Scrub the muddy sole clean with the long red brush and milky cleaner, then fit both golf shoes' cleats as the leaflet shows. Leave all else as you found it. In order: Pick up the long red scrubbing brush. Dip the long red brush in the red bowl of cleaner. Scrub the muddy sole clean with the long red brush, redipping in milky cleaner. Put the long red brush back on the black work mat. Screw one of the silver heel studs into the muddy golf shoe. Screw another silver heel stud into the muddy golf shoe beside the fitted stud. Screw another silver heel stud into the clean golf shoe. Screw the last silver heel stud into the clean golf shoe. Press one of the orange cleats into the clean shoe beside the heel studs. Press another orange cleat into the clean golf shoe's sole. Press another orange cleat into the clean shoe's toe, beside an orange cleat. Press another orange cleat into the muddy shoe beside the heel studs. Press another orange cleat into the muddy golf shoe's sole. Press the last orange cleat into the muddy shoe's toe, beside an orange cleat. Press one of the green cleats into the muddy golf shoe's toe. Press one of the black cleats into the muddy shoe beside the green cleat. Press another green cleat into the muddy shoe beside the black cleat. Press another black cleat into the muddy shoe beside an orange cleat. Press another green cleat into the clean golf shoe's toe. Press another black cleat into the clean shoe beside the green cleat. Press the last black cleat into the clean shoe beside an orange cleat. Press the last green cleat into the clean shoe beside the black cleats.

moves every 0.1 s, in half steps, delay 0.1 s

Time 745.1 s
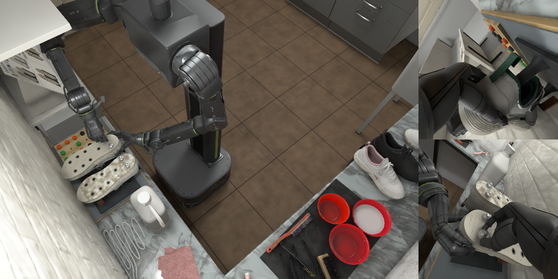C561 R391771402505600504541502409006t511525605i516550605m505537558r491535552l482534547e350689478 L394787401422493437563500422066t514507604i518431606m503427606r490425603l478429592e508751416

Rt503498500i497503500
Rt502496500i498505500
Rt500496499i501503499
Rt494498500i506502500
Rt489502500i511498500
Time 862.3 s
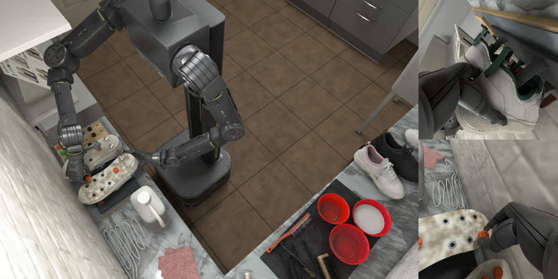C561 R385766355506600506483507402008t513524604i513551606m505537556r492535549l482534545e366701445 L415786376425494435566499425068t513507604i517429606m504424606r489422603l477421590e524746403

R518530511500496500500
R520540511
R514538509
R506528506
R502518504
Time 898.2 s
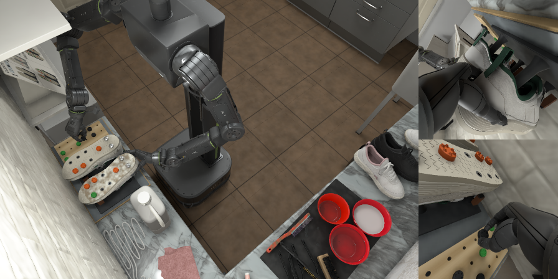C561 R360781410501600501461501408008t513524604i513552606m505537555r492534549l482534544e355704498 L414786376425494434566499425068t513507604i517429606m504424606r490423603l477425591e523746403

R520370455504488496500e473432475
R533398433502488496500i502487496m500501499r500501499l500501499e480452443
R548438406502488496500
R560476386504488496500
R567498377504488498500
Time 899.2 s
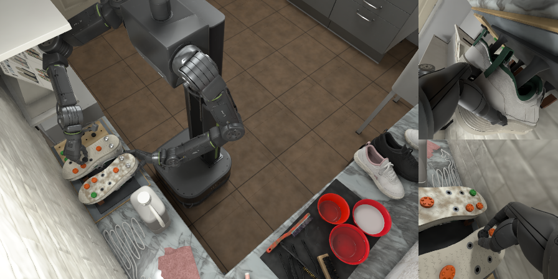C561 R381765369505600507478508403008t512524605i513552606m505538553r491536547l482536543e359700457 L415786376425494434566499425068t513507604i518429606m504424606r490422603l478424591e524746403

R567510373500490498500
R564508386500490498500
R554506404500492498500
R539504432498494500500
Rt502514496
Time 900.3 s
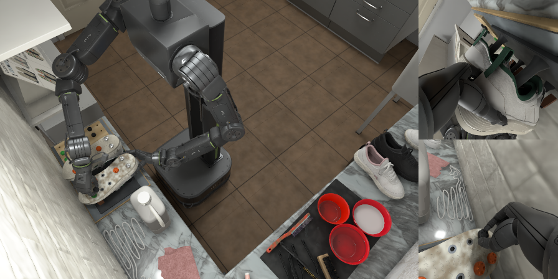C561 R394767344506599508485509402008t513524605i513552606m505538553r491536547l482536543e376702434 L415786376425494434566499425068t513507604i518429606m504424606r490423603l478424591e524746403

hold
R498498504
hold
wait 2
R510514512
R517528519500498502500
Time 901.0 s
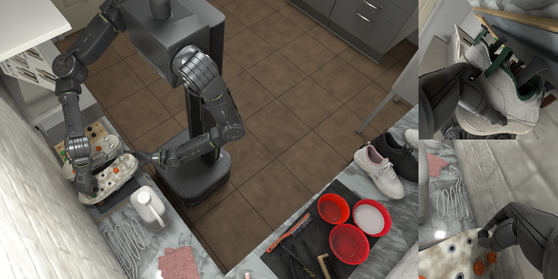C561 R394768344506599508485509402008t513524605i513552606m505538553r491536547l482536543e376702434 L415786376425494435566499425068t513507604i518429606m504424606r490423603l478424591e524746403

R519538521
R513534516
R506526510
R502518506
hold
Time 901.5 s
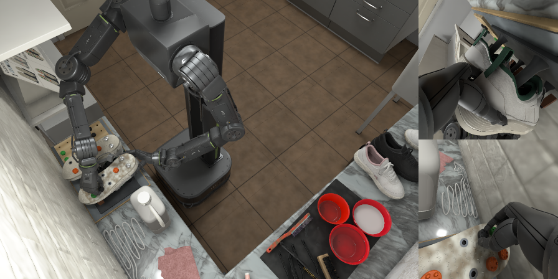C561 R396774347505600508486509401008t513524605i513552606m505538553r491536547l482536543e377706435 L415786376425494434566499425068t513507604i518429606m504424606r490423603l478424591e524746403

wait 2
R500498502t501507498i501493498
Rt500499500i500499500
Ri500501500
Rt500499500i500502500 Lt498468502l499503501
Rt500499500i500502500
R500496502t500498500i500503500
R498482502t500493500i500507500m500499503r500500502l500498502e494484496
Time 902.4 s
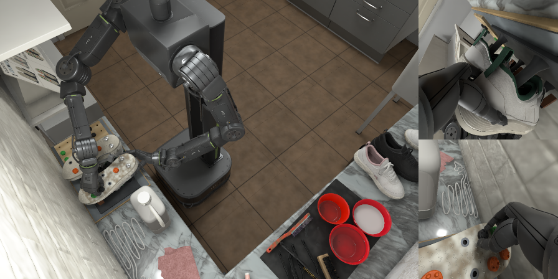C561 R396775347505600508486509401012t513521605i513555606m505538553r491536547l482536543e377706435 L415786376425494434566499425068t513507604i517429606m504424606r490423603l477424591e524746403

R498468504t500495500m500498504r500499503l500499502
R501466522t500498500m500498506r500498506l501498505
R506478542i500501500m500500506l500499503
R506494540m500501505l501498503
R503506526r500500502l501499502
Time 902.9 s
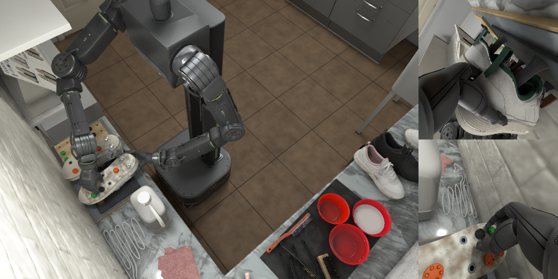C561 R397770350505600508486509401018t513517605i513561606m505536560r491534552l482533547e372703439 L415786376425493435566499425068t513507604i517429606m504424606r490423603l477424591e523746403

R502516512
R502522506m500500501r500500502
R502524504l500500501
R502528506
R500528508i500499500r500500501
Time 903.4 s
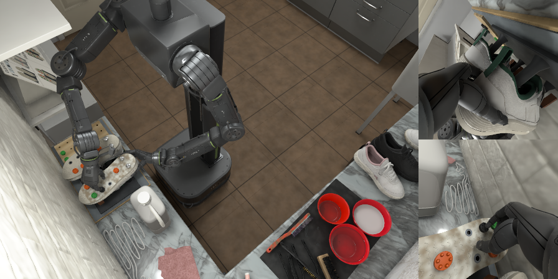C561 R397772352505600507486508401018t513518605i513561606m505537562r491534555l482532549e373705439 L415786376425493434566499425067t515507604i517429606m504424606r489423603l477425591e523746403

Ri500499500l500501501 Lt495469502l502502500
hold
hold
R494500508 Lt493468501i501518497
R488478512506502500500
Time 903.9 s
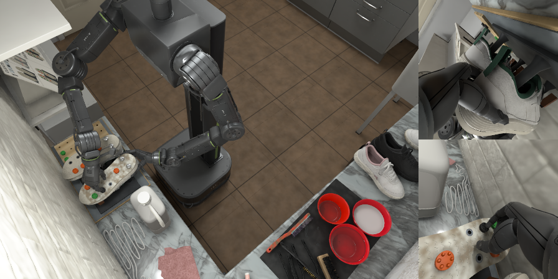C561 R398772352505600506486506401019t513518605i513562605m505537562r491534555l482533550e372705440 L415786376425493434566500425067t515507604i517429606m503424606r489423603l478425591e523746404

R465468537506508500500
R444464566502514502500e442472558
R425470593500520502500 Li500517498m500513499l499504501
R418478605498522502500
R416484609498522502500
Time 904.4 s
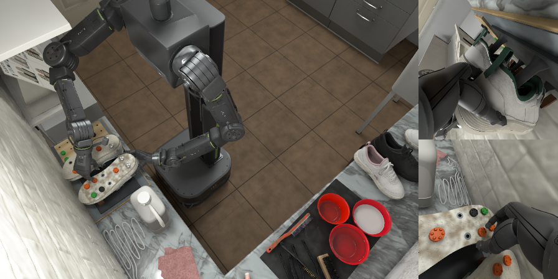C561 R386767365505600506476507403018t513518605i513560606m505537562r491534556l482533550e361701453 L415786376425494435566499425067t512507604i518429606m504424606r490422602l478424591e523746403

R416486609498522502500e448484610
R416488609498522504500e456482610
R414488609500524504500e464480609
R414488609500524502500e472480611
R414488607498524502500e480480613
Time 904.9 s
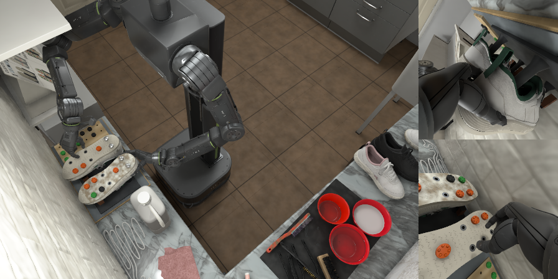C561 R368764387503600504460505408018t513518605i513560606m505537562r491534556l482533550e352698476 L415786376425494434566499425067t512507604i518429606m504424606r490422602l478424591e524746403

R416494607498524502500e488480613
R418504605498524504500
R428534595498524504500 Lt498469502m500514498l499504501
R439566580498524504500
R456598560498522502500
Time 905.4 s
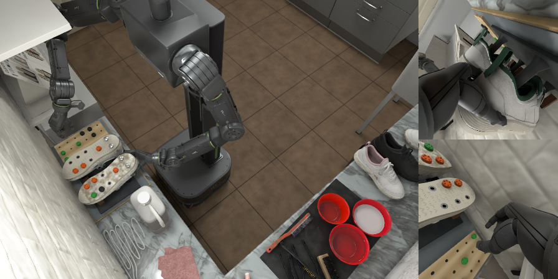C561 R351768408502600501445502417018t513518605i513560606m505537562r491534556l482533550e352697497 L414786376425494434566499425068t513507604i518429606m504424606r490423603l478425591e523746403

R470618543498520502500
R479628533498516502500e522562493
R483628529498514504500e523562485
R485610525
R489588520
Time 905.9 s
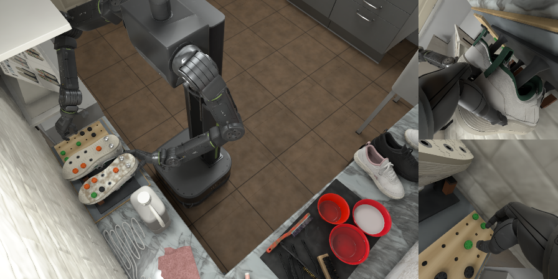C561 R345794416501600500435500424018t513518605i513560606m505537562r491534556l482533550e357709497 L414786376425494434566499425068t513507604i518429606m503424606r490423603l478425591e524746403

R495554514
hold
R500506502
hold
hold
hold
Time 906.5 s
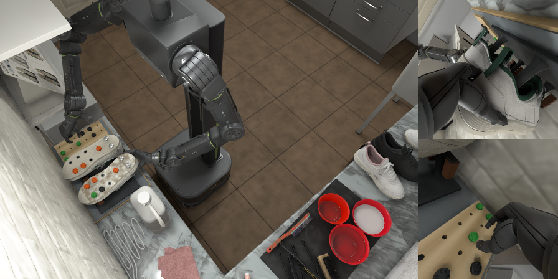C561 R344801417500600500435500424018t513518605i513560606m505537562r491534556l482533550e358713497 L414786376425494434566499425068t513507604i518429606m503424606r490423603l477425591e524746403

hold
hold
R504498500
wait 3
R504516496
R506532494
R506542494
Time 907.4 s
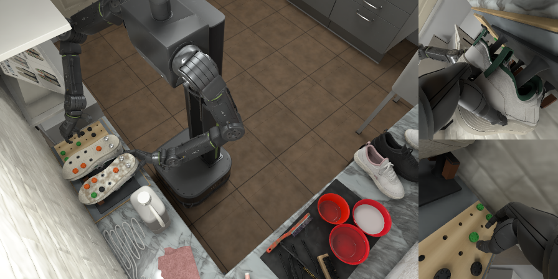C561 R345802417500600499435500424018t513518605i513560606m505537562r491534556l482533550e359714495 L414786376425494434566499425068t513507604i518429606m503424606r490423603l477425591e524746403

R504538496
R502530498
R502520500
hold
R502504502
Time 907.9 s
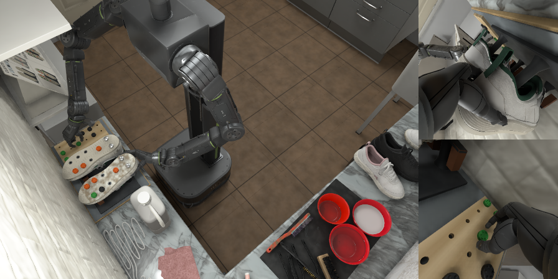C561 R345809416500600500435500424018t513518605i513560606m505537562r491534556l482533550e361718493 L414786376425494434566499425068t513507604i518429606m503424606r490423603l477425591e524746403

hold
hold
Rt500504500i500497500
Rt500506500i500494500
hold
R500500500t500507500i500494500
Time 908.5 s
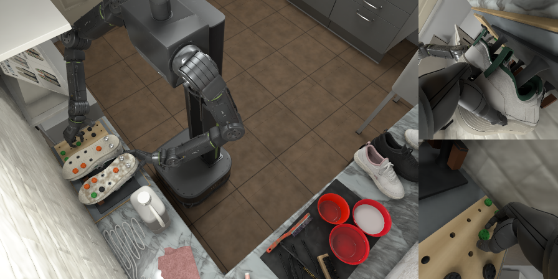C561 R345809416500600500435500424013t513521605i513556606m505537562r491534556l482533550e361718493 L414786376425494434566499425068t513507604i518429606m503424606r490423603l477425591e523746403

Rt500507500i500494500
Rt500507499i500494500
Rt500509499i500499500
Rt500508498i501494498
Rt501512496i502490496m500500498r500500498l500500498
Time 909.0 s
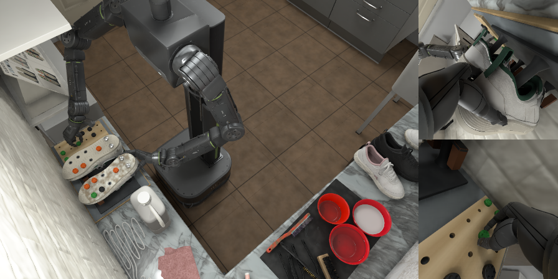C561 R345809416500600500435500424009t513523606i513553606m505537562r491534556l482533550e361718493 L414786376425494434566499425068t513507604i518429606m503424606r490423603l477425591e523746403

Rt501516495i502485495m500500497
R500498500r500500497l501500498
R502488500i502487496m500500497l501500498
R502472500t501514496i502489496m500500497r500500498
R504442498t500509498i501492498r500500498l500500498
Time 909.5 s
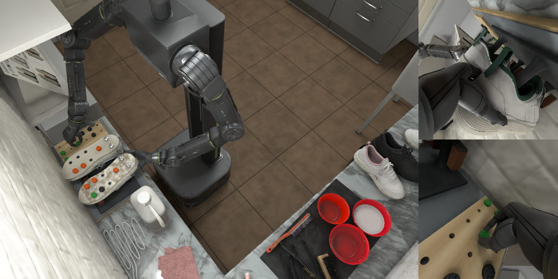C561 R345808416500600500435500424007t513524605i513552606m506537558r491533552l482533547e361717493 L414786376425494434566499425068t513507604i518429606m503424606r490423603l477425591e524746403

R508412494t501508498i501493498m500500497r500500498l500500498e473450519
R512388488502496498500i501492498
R515374483502492498500t501509498i502490497r500501498l500501499
R519368481502486498500t501511497i502489497m500500499l500501499 Li499517498m501514498l499505501
R523366477504480496500t501512497i502488496m500501498r500501498l500501498
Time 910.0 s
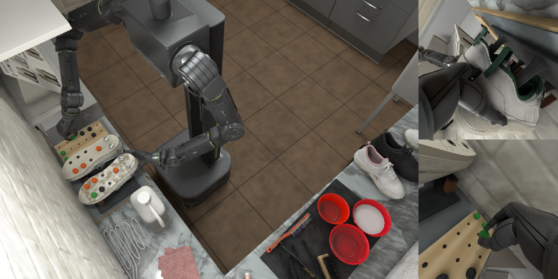C561 R347785413500600500437500422008t513524605i513553606m506537555r492534550l482534545e355706498 L414786376425493434566499425068t513507604i518429606m504424606r490423603l477425591e523746403

R529370471504474496500t501513496i502487495e474426499
R536380459504472496500t501515496i502486495r500501498
R554410438504472496500m500500499l500501499
R571444419504474496500
R584476405504478496500t502513497i501489497r500501499
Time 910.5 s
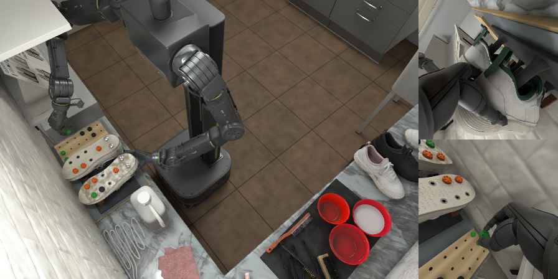C561 R356764403503600503453504412008t512524605i513552605m506538553r492535548l482535543e351695493 L414786376425494434566499425068t513507604i517429606m504424606r489423603l477425591e523746403

R588494399502480496500t502509498i501493498e506512390
R590502397502482496500t502507498m500500501r500500501l501499501e514514383
R590506397502482498500t501508498m500499502e522514383
R590506397502482498500t501509497i501490497e532516381
R590508397502482498500t501511497i501489497e540516384
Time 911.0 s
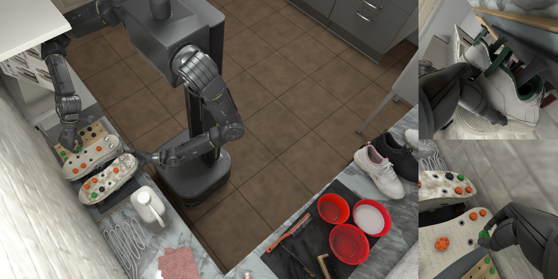C561 R374764381504600506466507406008t513524605i513553606m506537555r492535548l482534544e354698469 L414786376425494434566499425068t513507604i517429606m504424606r489423603l477425591e523746403

R590508397500480498500t501512497m500501499r500501499e548516388
R590508399500480498500t501513497i502487496l500501499e554514394
R590508399500482498500t501514496i502486495m500501498e564512394
R588508401500482498500
R577506413500484498500
